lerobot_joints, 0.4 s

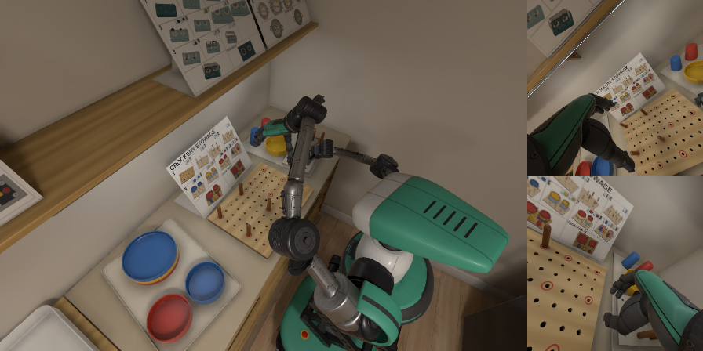R joints 38 66 -18 127 48 -86 51, 494 -295 1023, 12 1 -99, 97 -20 12, 36, tips 15 22 124, 23 73 125, 6 72 125, -10 40 66, -22 39 60. L joints 137 5 -80 65 -91 101 -121, 485 -59 1326, 0 0 -100, -100 0 0, 96, tips 15 12 123, 21 -106 124, 4 -106 125, -13 -107 122, -28 -104 102. Torso joints 248. Base. Camera 190 495 1895, 34 -56 -75, -83 -55 4
{"right_j1.pos": 38.3, "right_j2.pos": 65.9, "right_j3.pos": -17.9, "right_j4.pos": 127.0, "right_j5.pos": 47.7, "right_j6.pos": -86.4, "right_j7.pos": 50.9, "right_grip.pos": 37, "right_thumb_x.pos": 15.3, "right_thumb_y.pos": 21.5, "right_thumb_z.pos": 123.9, "right_index_x.pos": 23.5, "right_index_y.pos": 72.5, "right_index_z.pos": 125.3, "right_middle_x.pos": 6.4, "right_middle_y.pos": 71.9, "right_middle_z.pos": 125.1, "right_ring_x.pos": -9.9, "right_ring_y.pos": 40.2, "right_ring_z.pos": 66.5, "right_little_x.pos": -21.6, "right_little_y.pos": 39.0, "right_little_z.pos": 60.1, "left_j1.pos": 137.2, "left_j2.pos": 5.3, "left_j3.pos": -80.1, "left_j4.pos": 64.6, "left_j5.pos": -91.4, "left_j6.pos": 100.7, "left_j7.pos": -120.6, "left_grip.pos": 100, "left_thumb_x.pos": 15.1, "left_thumb_y.pos": 12.0, "left_thumb_z.pos": 123.1, "left_index_x.pos": 21.1, "left_index_y.pos": -105.7, "left_index_z.pos": 124.2, "left_middle_x.pos": 4.0, "left_middle_y.pos": -106.2, "left_middle_z.pos": 125.3, "left_ring_x.pos": -12.5, "left_ring_y.pos": -106.9, "left_ring_z.pos": 121.5, "left_little_x.pos": -28.1, "left_little_y.pos": -104.4, "left_little_z.pos": 102.2, "t1.pos": 247.7, "forward.pos": 0.0, "left.pos": 0.0, "turn_left.pos": 0.0}

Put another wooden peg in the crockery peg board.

{"right_j1.pos": 26.8, "right_j2.pos": 79.2, "right_j3.pos": -8.6, "right_j4.pos": 121.6, "right_j5.pos": 50.1, "right_j6.pos": -81.4, "right_j7.pos": 58.9, "right_grip.pos": 37, "right_thumb_x.pos": 15.4, "right_thumb_y.pos": 21.4, "right_thumb_z.pos": 123.9, "right_index_x.pos": 23.5, "right_index_y.pos": 72.4, "right_index_z.pos": 125.3, "right_middle_x.pos": 6.3, "right_middle_y.pos": 72.6, "right_middle_z.pos": 125.1, "right_ring_x.pos": -10.0, "right_ring_y.pos": 40.2, "right_ring_z.pos": 66.5, "right_little_x.pos": -21.4, "right_little_y.pos": 39.0, "right_little_z.pos": 60.2, "left_j1.pos": 137.4, "left_j2.pos": 5.2, "left_j3.pos": -80.0, "left_j4.pos": 64.3, "left_j5.pos": -91.4, "left_j6.pos": 100.9, "left_j7.pos": -120.8, "left_grip.pos": 100, "left_thumb_x.pos": 15.1, "left_thumb_y.pos": 12.0, "left_thumb_z.pos": 123.1, "left_index_x.pos": 21.1, "left_index_y.pos": -105.7, "left_index_z.pos": 124.2, "left_middle_x.pos": 4.0, "left_middle_y.pos": -106.2, "left_middle_z.pos": 125.3, "left_ring_x.pos": -12.5, "left_ring_y.pos": -106.9, "left_ring_z.pos": 121.5, "left_little_x.pos": -28.1, "left_little_y.pos": -104.4, "left_little_z.pos": 102.2, "t1.pos": 246.4, "forward.pos": 0.0, "left.pos": 0.0, "turn_left.pos": 0.0}
